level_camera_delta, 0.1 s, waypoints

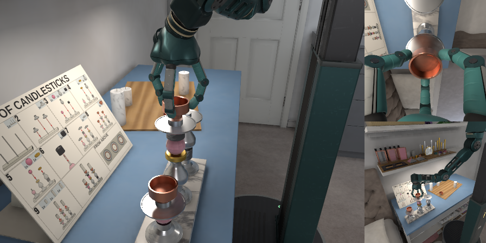R -12 256 592, -1 100 -1, 75 0 -67, 54, tips 0 -35 152, 31 18 152, -31 18 152. Base. Camera 1285, 0 45 89, 100 -1 0

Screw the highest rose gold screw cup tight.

R499500499500491499501t500498500i500501500m499501500 B500500500
